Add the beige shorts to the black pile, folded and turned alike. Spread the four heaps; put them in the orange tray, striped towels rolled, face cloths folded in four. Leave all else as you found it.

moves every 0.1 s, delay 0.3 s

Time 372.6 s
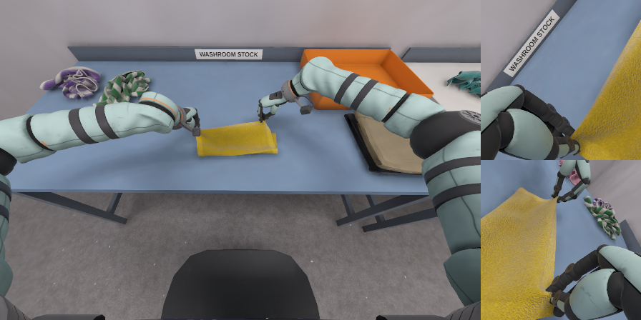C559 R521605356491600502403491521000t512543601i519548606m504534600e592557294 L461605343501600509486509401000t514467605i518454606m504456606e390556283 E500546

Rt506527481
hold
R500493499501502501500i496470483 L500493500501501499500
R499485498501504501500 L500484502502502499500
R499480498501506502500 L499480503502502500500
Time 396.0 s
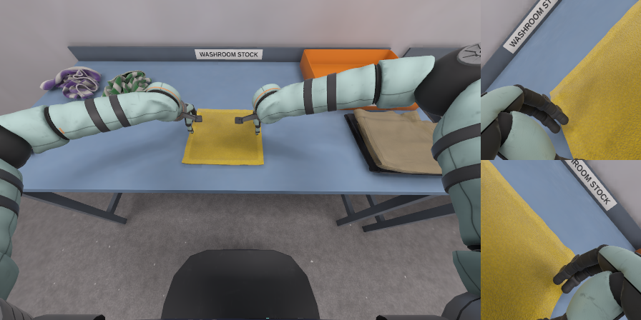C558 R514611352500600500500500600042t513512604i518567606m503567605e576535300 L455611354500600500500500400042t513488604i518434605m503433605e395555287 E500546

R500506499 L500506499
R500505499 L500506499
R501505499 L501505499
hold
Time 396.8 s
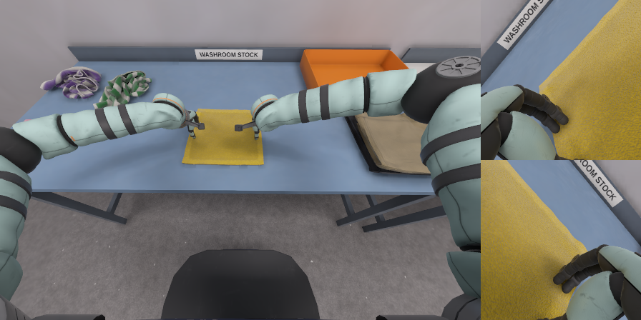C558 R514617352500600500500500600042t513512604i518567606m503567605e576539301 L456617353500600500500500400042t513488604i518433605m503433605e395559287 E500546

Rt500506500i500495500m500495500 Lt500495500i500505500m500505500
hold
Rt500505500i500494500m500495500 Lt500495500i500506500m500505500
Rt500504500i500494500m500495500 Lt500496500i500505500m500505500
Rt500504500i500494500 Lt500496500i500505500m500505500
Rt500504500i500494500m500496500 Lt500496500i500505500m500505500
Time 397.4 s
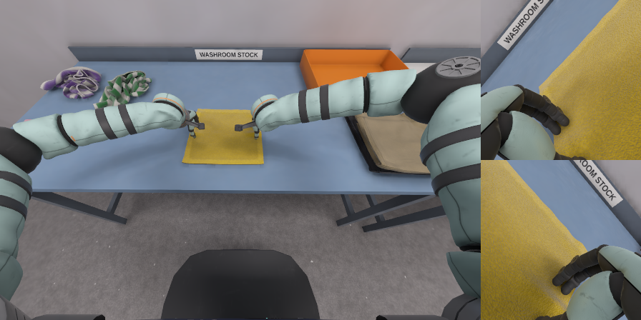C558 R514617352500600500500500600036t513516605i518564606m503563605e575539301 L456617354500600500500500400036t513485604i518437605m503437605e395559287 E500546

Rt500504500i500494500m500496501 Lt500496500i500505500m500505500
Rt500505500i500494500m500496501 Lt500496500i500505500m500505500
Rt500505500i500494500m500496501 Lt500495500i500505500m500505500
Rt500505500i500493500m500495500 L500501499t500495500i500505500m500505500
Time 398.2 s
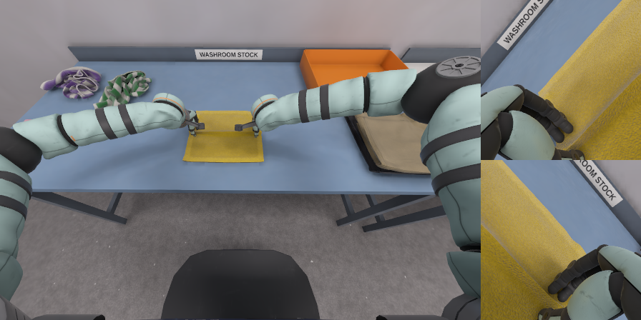C558 R514617352500600500500500600017t513524605i518552606m503553605e575539301 L456617354500600500500500400018t513478605i518447605m503448605e395559287 E500546

Rt500507499i500492498m500495500 Lt500494500i500507500m500505500
Rt500503499i499497499m500495500 Lt500493500i500507499m500505500
Rm500495500 Lt500492499i500508498m500506500
Rm500494499 Lt501496499m500506500
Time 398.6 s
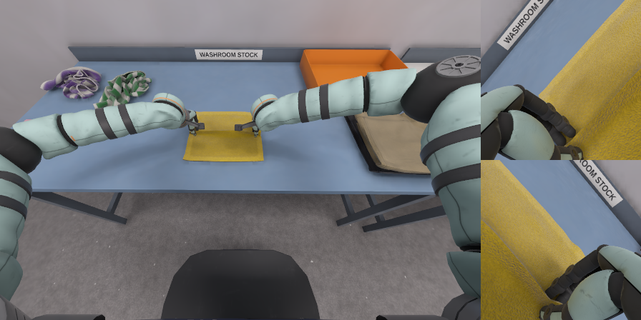C558 R514617352500600500500500600007t513527605i518546606m503547605e575539301 L456617354500600500500500400009t512475605i518452606m503453605e395559287 E500546

Rm500494499 Lm500507499
Rt501512497i499493498m500497498 Lt503479493i498512495m501506496
R501502499500500500500t503527490i499484493m501493496 Lt505464484i496521489m501510493
Rt505539479i498475486m501489492 Lt507455474i495527483m501513490
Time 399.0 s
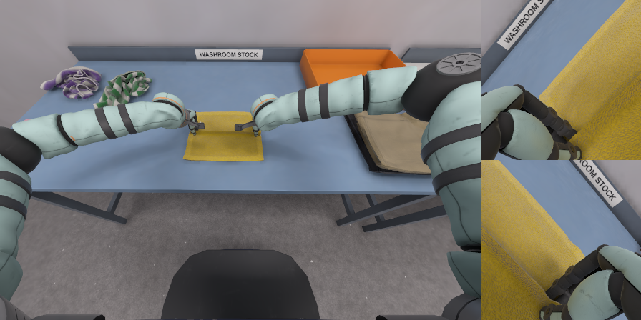C558 R514617352500600500500500600005t512526605i518544606m503543606e575538301 L456617354500600500500500400004t512473606i519457606m503457607e395559287 E500546

Rt506540476i498474484m502487492 Li495526484m501514491
Li495527484
hold
Rt505539477m502486492
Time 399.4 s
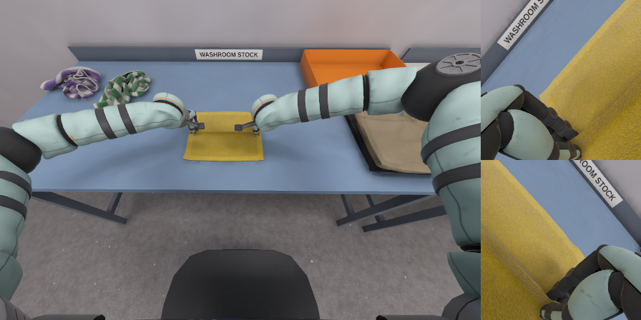C558 R514617352500600500500500600002t512528605i516542605m504543605e575538302 L456617354500600500500500400001t512471606i519458605m505457606e395559287 E500546

R501501499i497474484 Li496527483
Rt505539477 L500501499
Rm502486492
hold
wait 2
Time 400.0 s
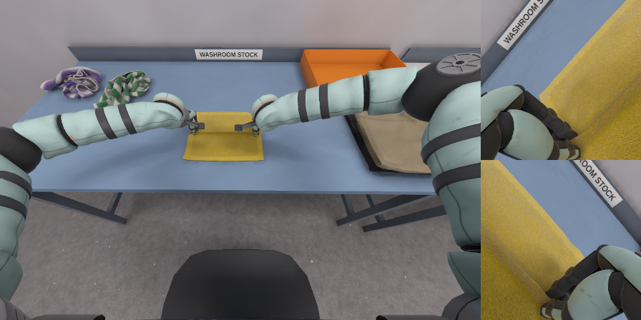C558 R514617352500600500500500600000t514529605i518542605m503542605e575538301 L456617353500600500500500400000t511471605i518459605m502457606e395559287 E500546

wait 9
R500496499 L500496500
R500490500 L500490500
R500486500 L500486500
R500484499 L500484499
R501485499 L500484499
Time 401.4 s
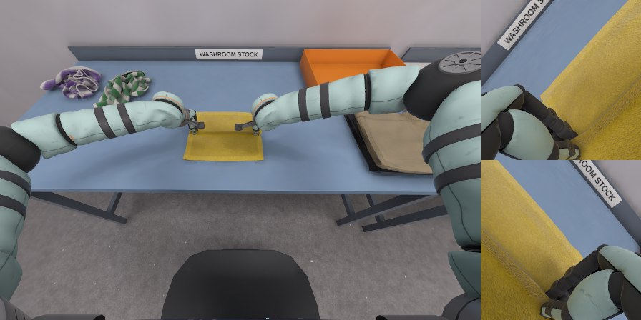C559 R514616352500600500500500600001t514529605i518542605m504542605e575538301 L456616353500600500500500400000t511471605i518459605m502457606e395558287 E500546

R501486500 L501485500
R501486500 L501486500
R501486500 L500486500
R500486500 L500485500
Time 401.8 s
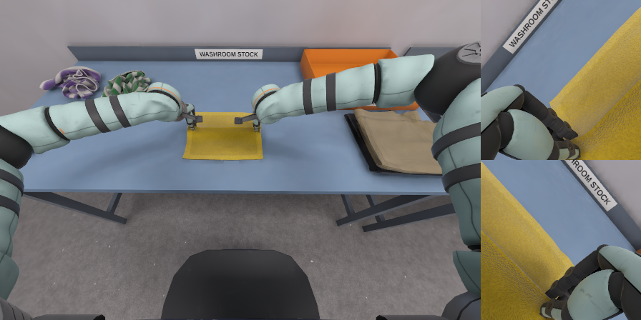C559 R514610352500600500500500600001t514529605i518542605m504542605e576534300 L456610354500600500500500400000t511471605i518459605m502457606e395555287 E500546

R500485500 L500486499
R500485500 L500486499
R501486500 L501485500
R505487502502499500500 L504486503502501500500
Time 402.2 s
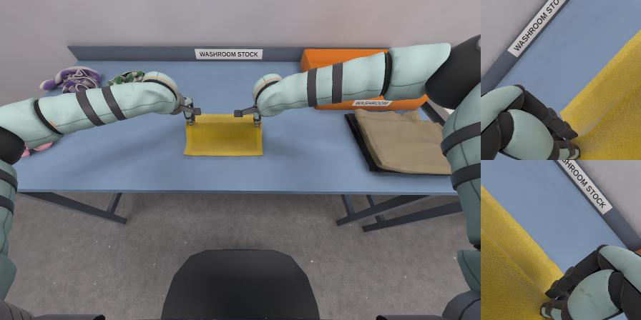C559 R514604352500600500500500600000t514529605i518542605m504542605e577531299 L456604354500600500500500400000t511471605i518459605m502457606e394552287 E500546

R508487504504498500500 L507487504504502500500
R508488505505498500500 L509487504505502500500
R509488505505498500500 L509487505505502500500
R509488505505497500500 L508488505505502500500
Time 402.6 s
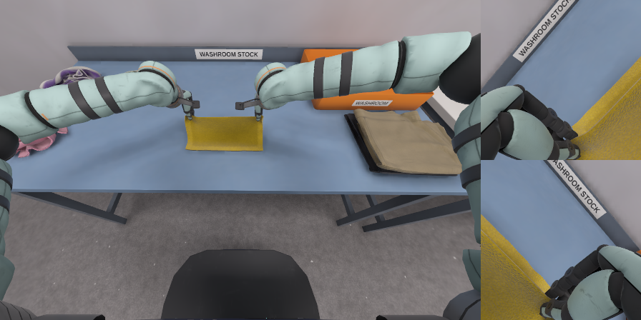C559 R515598354500600502499498600000t514529605i518542605m504542605e578528298 L457598355500600502499502400000t511471605i518459605m502457606e395550287 E500546

R508487506505497501500 L508488504505502499500
R508488505505498501500 L509488504505502499500
R509488505505498500500 L509488505505502500500e505496504
R508488505504498500500e506495496 L508487505505503500500
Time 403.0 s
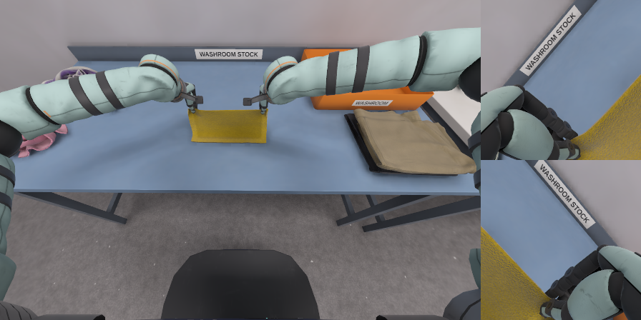C559 R518593357499600510495490599000t514529605i518542606m504543605e582526297 L460593358501600509496509401000t511471605i518458605m502457606e396549288 E500546

R509488506505498500500 L508487504505503500500
R508487505505498500500i496473484 L508487504505502500500
R508487505505498500500m501485491 L508488505505502500500
R508487506505497501500 L508488505506502499500t507458475
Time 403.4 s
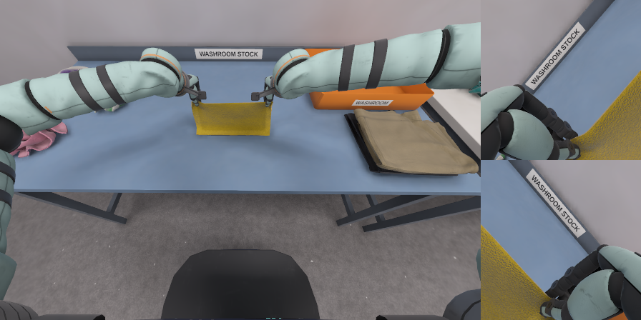C559 R522588360498599517492483598000t514530605i518543606m504543606e586525294 L464588361502599516492517402000t512471605i518458605m502457606e398547290 E500546

R508489505505498501500 L507488504505502499500
R505493502503499500500t504539476 L504492502
L501497500501500500500
L500499499501500500500
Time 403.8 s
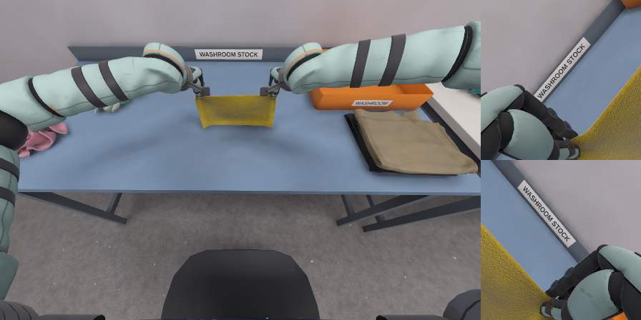C558 R525583363497597524489476596000t514530605i518543606m503542606e590524292 L467584364503597524489524404000t512471605i518458605m502457606e399547291 E500546

hold
hold
L500498498
hold
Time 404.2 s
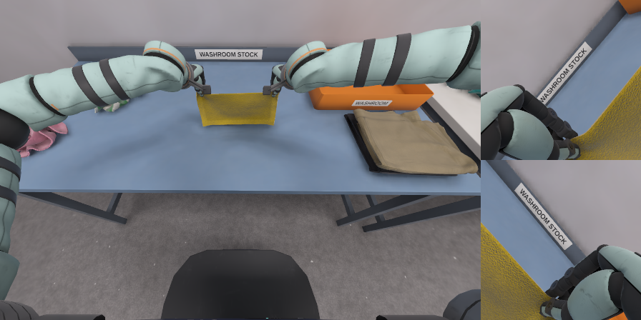C558 R526582364497597526488474596000t514530605i518543606m503542606e591524292 L468583364503597526489526404000t512470605i518458605m502457606e400547291 E500546

R500499500
hold
hold
hold
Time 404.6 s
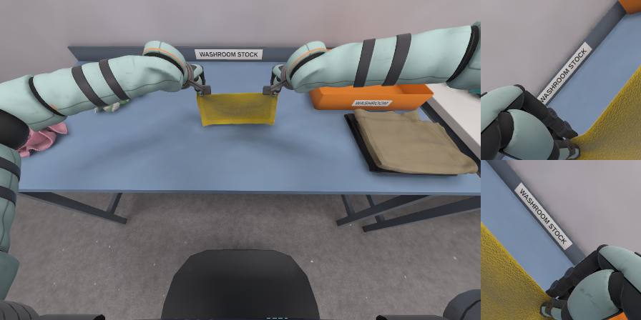C558 R526582364497597526488474596000t514530605i518543606m503542606e591524292 L468583364503597526489526404000t512470605i518458605m502457606e400547291 E500546

hold
hold
hold
hold
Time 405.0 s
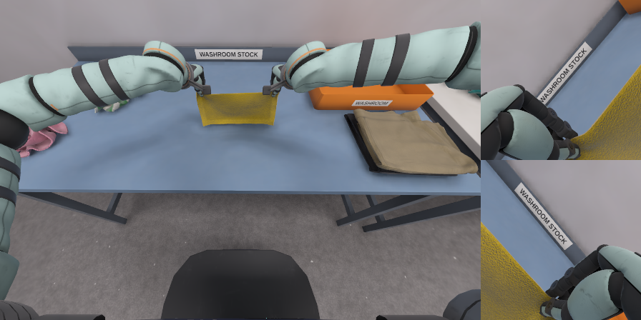C558 R526583364497597526488474596000t514530605i518543606m503542606e591524292 L468583364503597526489526404000t512470605i518458605m502457606e400547291 E500546

hold
hold
hold
hold
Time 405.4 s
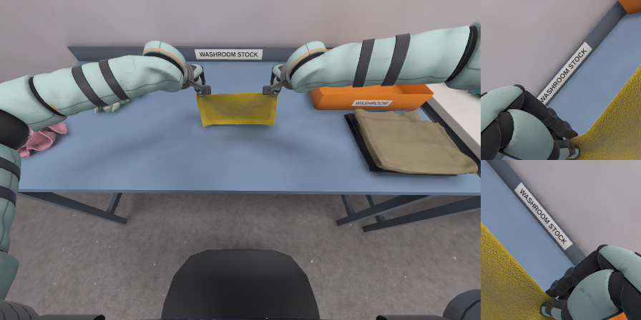C558 R526583364497597526488474596000t514530605i518543606m503542606e591524292 L468583364503597526489526404000t512470605i518458605m502457606e400547291 E500546

hold
hold
hold
hold
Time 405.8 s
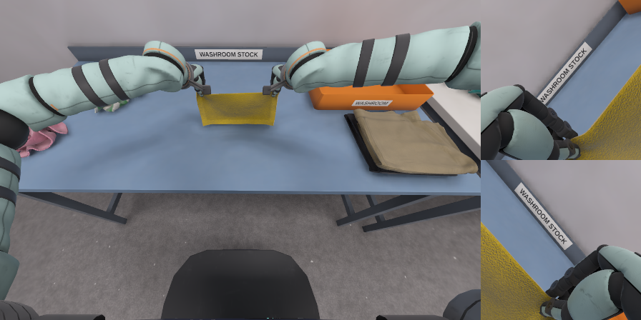C558 R526583364497597526488474596000t514530605i518543606m503543606e591524292 L468583364503597526489526404000t512470605i518458605m502457606e400547291 E500546

R500498493499500500500 L500498493499500500500
R501498488 L500498488
R501498486498500500500 L500498486498500501500
R500498486 L500499486498500501500
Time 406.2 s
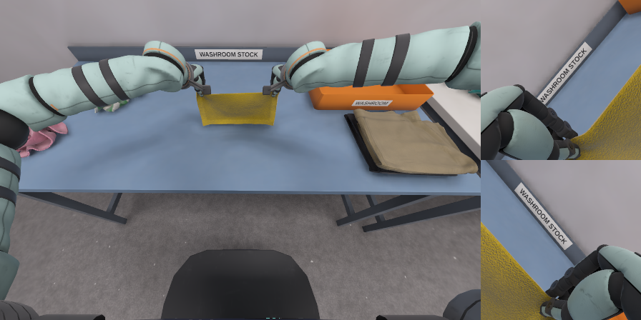C559 R526583364497597525488474596000t514530605i518543606m503543606e591524292 L468583364503597525489525404000t512470605i518458605m502457606e400547291 E500546

R500498486498500499500 L500499486498500500500
R500499486497500499500 L500499486498500500500
R500499486 L500498487498500500500
R500499486498500500500 L500498487497500501500
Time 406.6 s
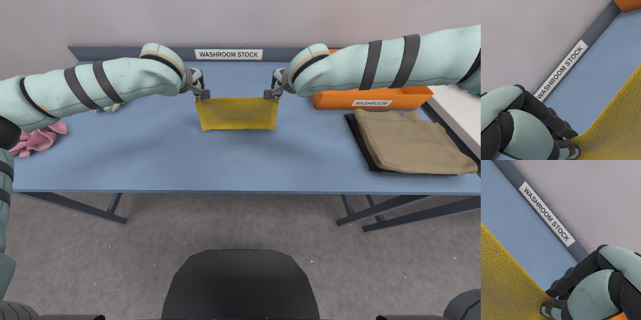C558 R526583358497597523488477597000t514530605i518543606m503543606e593523291 L468583358503597523488523403000t512470605i518458605m502457606e398546290 E500546

R500499487497500500500 L500498486
R500498487 L500498486498500500500
R501498486498500500500 L500499486497501500500
R501498486497500499500 L500499486
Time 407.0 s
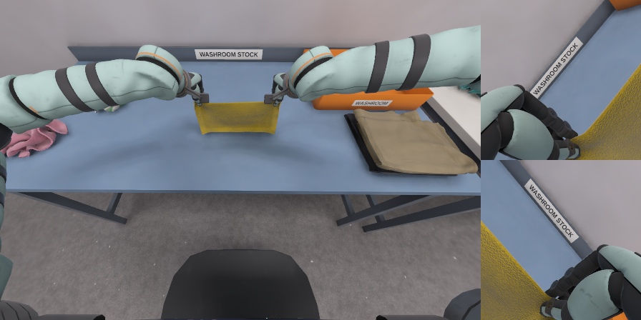C558 R526583352498598520488480597000t514530605i518543606m503542606e594522289 L468583352502598519489519403000t512470605i518458605m502457606e397544289 E500546

R500499486 L500498487498500500500
R500499486498500500500e500496498 L500498487497500501500
R500499487497500500500e500495498 L500498486
R500498487 L500498486498500500500
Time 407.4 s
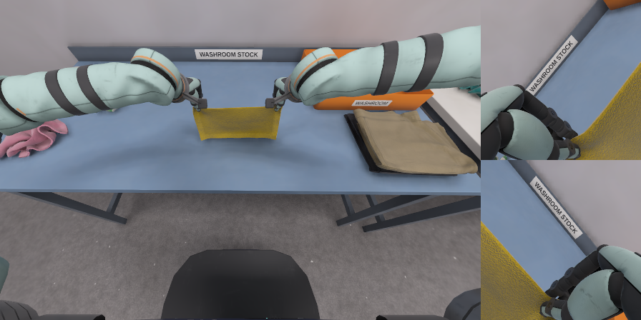C558 R526583347498599516488484598000t514530605i518543606m503542606e596520288 L468583347502599517488517402000t512471605i518458605m502457606e395543288 E500546

R500498486498500500500 L500499486497500500500
R500499486497500499500 L500499486i496527483
R500499487 L500498487498500500500
R500499486498500500500 L500498487497500500500
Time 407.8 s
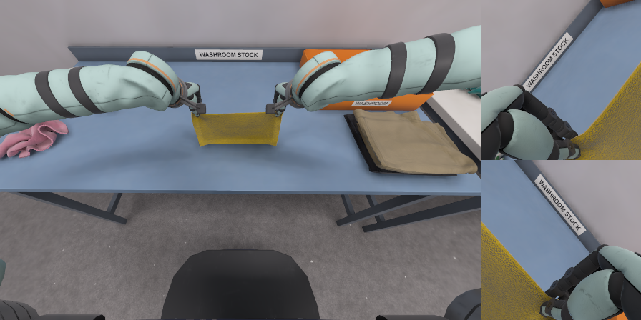C558 R526583341498599513488487598000t514530605i518543606m503542606e596518287 L468583341502599513488513402000t512471605i518458605m502457606e394542287 E500546

R501498486497500500500 L500499486497500501500
R501498486 L500499486
R500498487498500500500 L500498486498500500500
R500499487497500500500 L500498487497500500500
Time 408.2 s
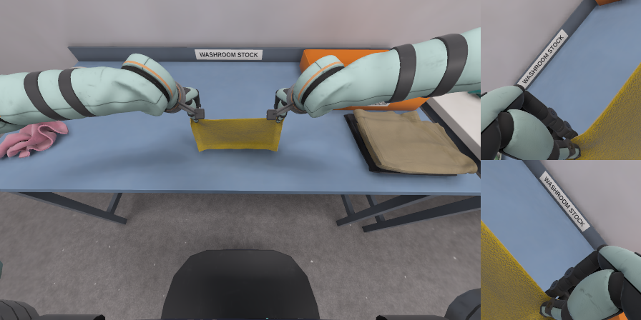C558 R526583335499600510488490599000t514530605i518543606m503542606e597517286 L468583335501600510488510401000t512471605i518458605m502458606e393541286 E500546

R500499486 L500499487
R500499486498499499500 L500499487498500501500
R500499487497499499500 L500498486497500501500
R501498486 L500499486
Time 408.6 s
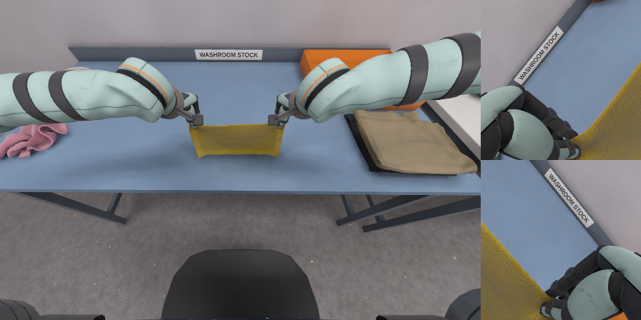C558 R526583330499600506488494599000t514530605i518543606m503542606e598516285 L468583330501600506488507401000t512471605i518458605m502458606e392539285 E500546

R501498486498500500500 L500499486498500500500
R500499486497500500500 L500498486497500500500
R500499487 L500498487
R500499488498500500500 L500499488498500501500
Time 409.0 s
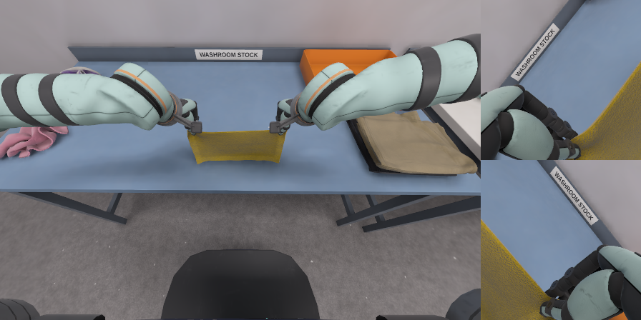C558 R526583324500600504487496599000t514530605i518543606m503542606e598514284 L468583324500600504488504401000t512471605i518458605m502458606e391538284 E500546

R500498492 L500499492
R501498496 L500498496499500500500
hold
R500499499
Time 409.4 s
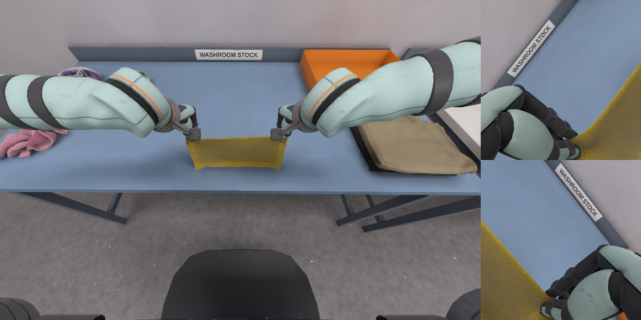C558 R526583319500600500488500599000t514530605i518543606m503542606e599513283 L468583319500600501488501401000t512471605i518458605m502458606e391536284 E500546

L500499500
R500501501 L500501501
R500503503 L500503503
R500504505 L500504505
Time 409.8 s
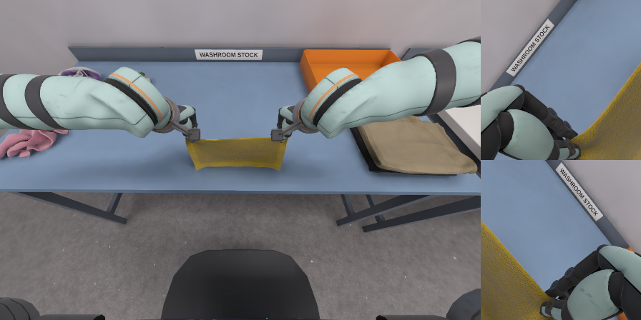C558 R526583318500600500488500599000t514530605i518543606m503542606e599513282 L468583318500600500488500401000t512471605i518458605m502458606e391536283 E500546

R500505505 L500505505
R501505504 L500505504
R501504504 L500504504
R500504504 L500504504
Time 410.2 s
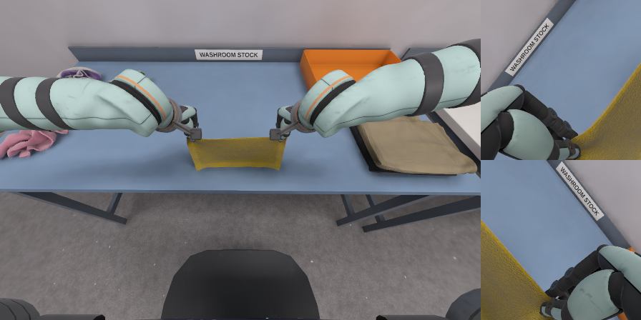C558 R526585320500600500488500599000t514530605i518543606m503542606e599514284 L468585320500600500488500401000t512471605i518458605m502458606e391537284 E500546

R500505505 L500505505
R500506508498500499500e495503505 L500506507498500500500
R500508510496500499500e494504506 L500507510496500501500
R500508512495500500500e495506506 L500508512495500501500
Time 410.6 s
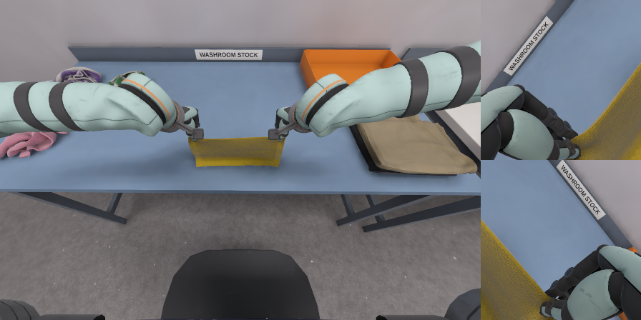C558 R526588323500600500488500599000t514530605i518543606m503542606e598516285 L468588323500600500488500401000t512471605i518458605m502458606e391539285 E500546

R501508512495500500500 L500509512495500501500
R501508512495500499500 L500508511495500500500
R500508511495500499500 L500508511495500500500
R500507510495500500500 L500507511495500501500
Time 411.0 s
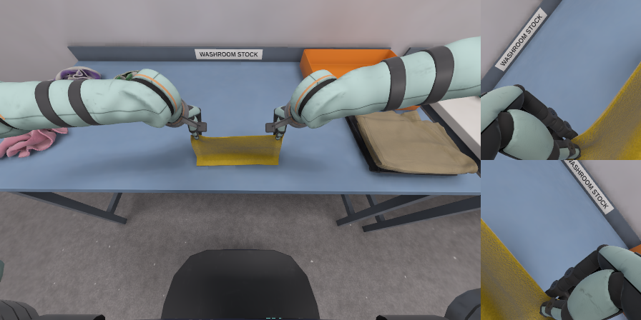C558 R526592327501600493488507599000t514530605i518543606m503542606e596518287 L468592328499600493488493401000t512471605i518459605m502458606e393542286 E500546

R501507509496500500500 L500507510496500501500
R500507509496500499500 L501507508496501500500
R500506509496500499500 L500507508496500500500
R500506508496500500500 L499506508496500501500
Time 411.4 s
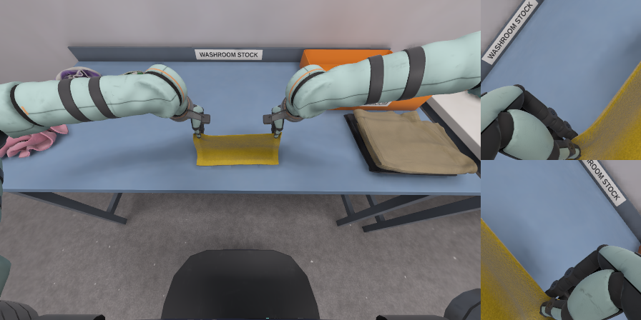C558 R527596333502599485488515598000t514530605i518542606m503542606e594521289 L468596333498599485489485402000t512471605i518459605m502458606e396544288 E500546

R500507508496500500500 L500506508496500501500
R501507509497500500500 L500507509497500500500
R501507509497500499500 L500507509496500500500
R500507508496500499500 L500506508496500501500
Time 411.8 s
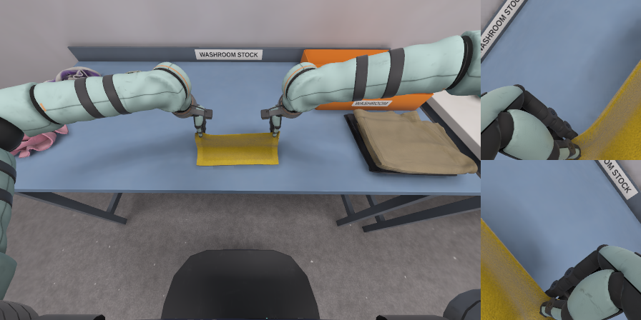C558 R526600337502598478488522597000t514530605i518542606m503542606e591524292 L468600337497598478488478403000t512471605i518459605m502458605e398547290 E500546

R500507508496500500500 L500507508497500501500
R500507509496500500500 L500507508497500500500
R501507509496500499500 L500507509496500500500
R500507508497500499500 L500507509496500501500
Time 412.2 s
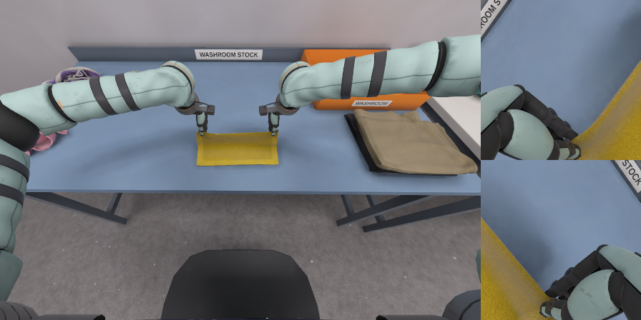C558 R526604341503596472488528595000t514530605i518542606m503542606e588527294 L468604341497596472489472405000t512471605i518459605m502458605e402549292 E500546

R501507508497500499500 L500507508496500501500
R501507509496500500500 L500506508496500501500
R500506509496500500500 L500506509496500501500
R500504508495500499500 L500505509495500501500
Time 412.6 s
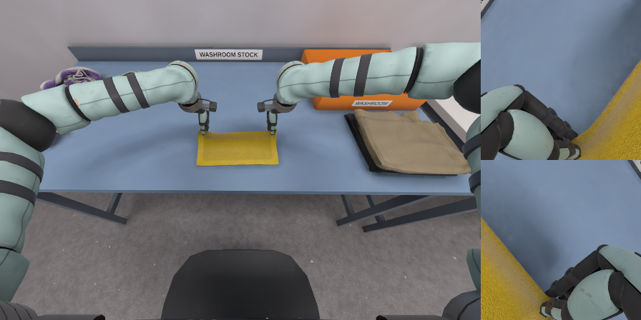C558 R526608345504594467489534593000t514530605i518542606m503542606e585531296 L468608345496594466489466407000t512471605i518459605m502458605e405551294 E500546

R501502507493500499500 L500502507493500501500
R500501507492500499500 L500501507493500501500
R500501507492500499500 L500501507493500501500m502514492
R500501506 L500501506495500500500
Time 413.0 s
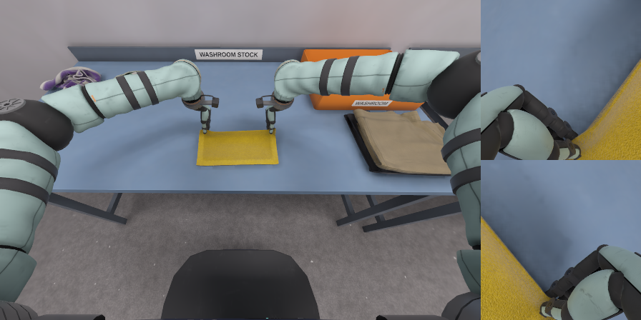C558 R526610349505591459489542590000t514530605i518542606m503542606e581535299 L468611349495591458490458410000t512471605i518459605m502458605e410553296 E500546

R500502505499500500500 L500502505
R501502504 L500502504
R501502504 L500503504
R500503504 L499503504
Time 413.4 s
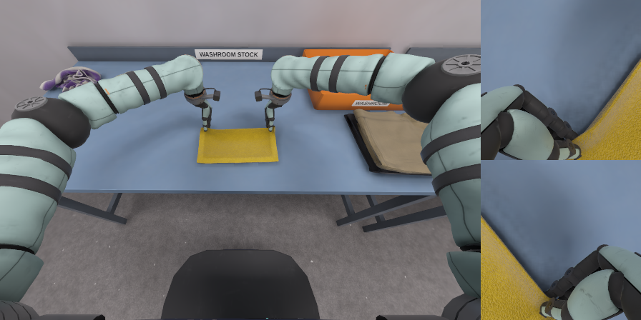C559 R526612352506587450489550586000t514530605i518542606m503542605e575539301 L468612352495587450490450414000t512471605i518459605m503458605e417554299 E500546

R500504505 L499503504
L500501503
L500499500
hold
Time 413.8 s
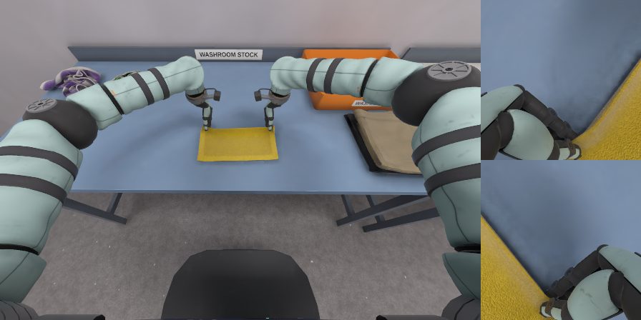C558 R526614355506587450489550586000t514530605i518542606m503542605e573541301 L468614355495587450490450414000t512471605i518459605m504458606e419555299 E500546

hold
Rt504539478i496473484 Li496526484
Rt503532484i497480489m501491494 Lt505465482i497519489m501509494
Rt500512495i499500499m500504498 Lt502486494i499501498m500496498
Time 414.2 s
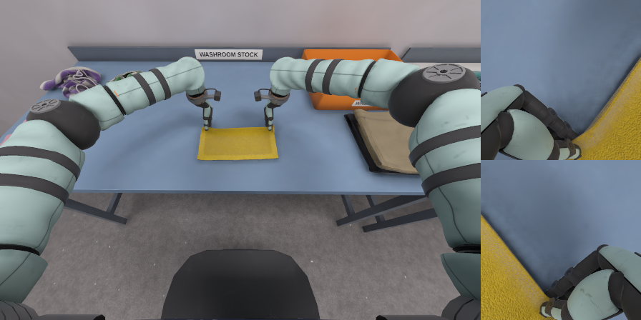C558 R526614355506587451489550586000t514530605i518542606m503542605e573542302 L468614355495587451490450414000t512471605i518459605m504458606e420556299 E500546

Rt498493500i500514500m500512499 Lt501506499i500485501m500487500
Rt498488500i500518500m500517500 Lt500511499i500482500m499483500
Rt498485500i499517498m501517500 Lt501513499i499482499m499484500
Rt499491500i500510499m500509501 Lt500509500i500489499m500491500
Rt500497500i500502500m500502500 Lt500503500i500497500m500498500
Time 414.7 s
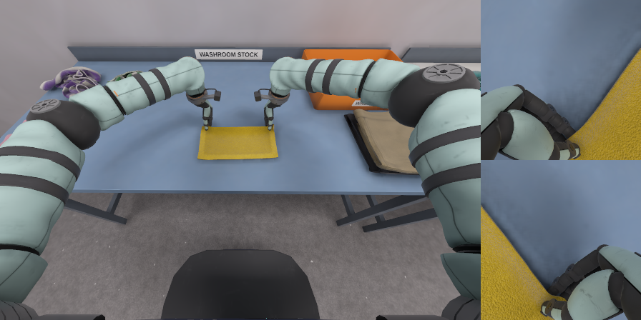C558 R526614355506587451489550586007t514529604i518549606m503549604e572542302 L468614355494587451490450414007t513471604i518452606m504450605e420556299 E500546

hold
hold
Rt500501500 Lt500499500i500501500
Ri500499500
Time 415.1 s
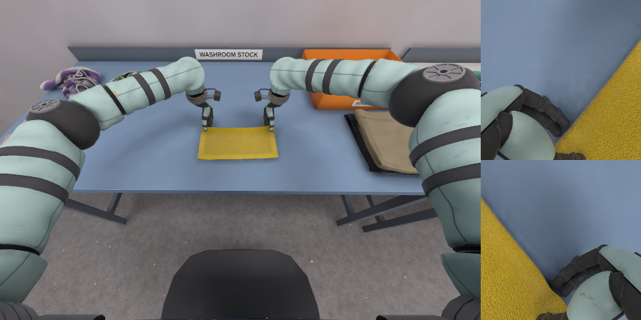C558 R526614355506587450489550586031t512518604i518562605m503561605e573542302 L468614355494587451490450414031t513482604i518439605m503439605e420556299 E500546

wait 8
R501496502 L500496501
R501494504 L499494504
R501494505 L499494505
R501494505 L499494505
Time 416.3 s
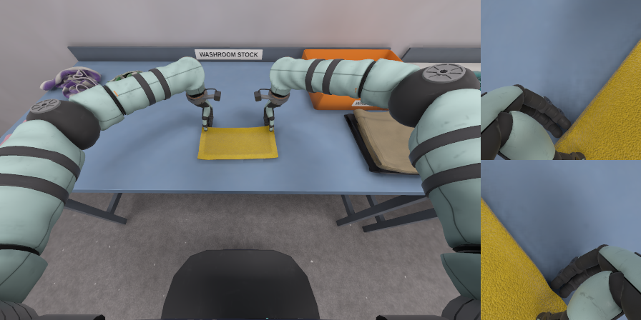C558 R526614355506587450489550586029t512519604i518560605m503560605e573542302 L468614355494587451490450414029t513481604i518440605m503440605e420556299 E500546

R502494504 L499493505
R502493504 L499493504
R501493505 L499493504
R502493504 L498493504501501500500
